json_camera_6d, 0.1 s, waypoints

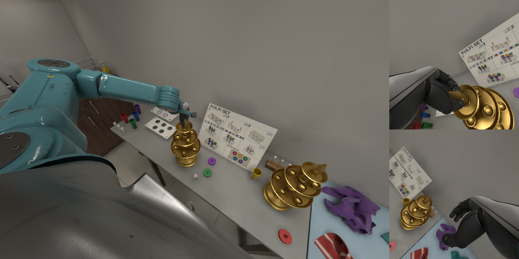R 509 159 238, 0 67 74, 40 -68 62, 42, tips 15 18 124, 24 75 125, 7 75 125. L -51 -39 631, -1 68 74, -20 72 -67, 19, tips 16 -29 125, 24 -63 126, 6 -63 126. Base. Head 35 47. Camera 775, 0 -68 -74
{"right": {"position": [0.509, 0.159, 0.238], "rotation": [-0.918, -0.294, 0.265, 0.396, -0.678, 0.619], "gripper": 0.042, "thumb": [0.015, 0.018, 0.124], "index": [0.024, 0.075, 0.125], "middle": [0.007, 0.075, 0.125]}, "left": {"position": [-0.051, -0.039, 0.631], "rotation": [0.980, 0.154, -0.126, -0.199, 0.720, -0.665], "gripper": 0.019, "thumb": [0.016, -0.029, 0.125], "index": [0.024, -0.063, 0.126], "middle": [0.006, -0.063, 0.126]}, "base": [0.000, 0.000, 0.000], "head": [0.613, 0.829]}

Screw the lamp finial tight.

{"right": {"position": [0.510, 0.160, 0.238], "rotation": [-0.923, -0.287, 0.258, 0.386, -0.680, 0.623], "gripper": 0.042, "thumb": [0.015, 0.018, 0.124], "index": [0.024, 0.076, 0.125], "middle": [0.007, 0.076, 0.125]}, "left": {"position": [-0.051, -0.038, 0.630], "rotation": [0.901, 0.320, -0.292, -0.433, 0.664, -0.610], "gripper": 0.005, "thumb": [0.017, -0.044, 0.120], "index": [0.023, -0.056, 0.123], "middle": [0.006, -0.055, 0.122]}, "base": [0.000, 0.001, 0.000], "head": [0.611, 0.829]}
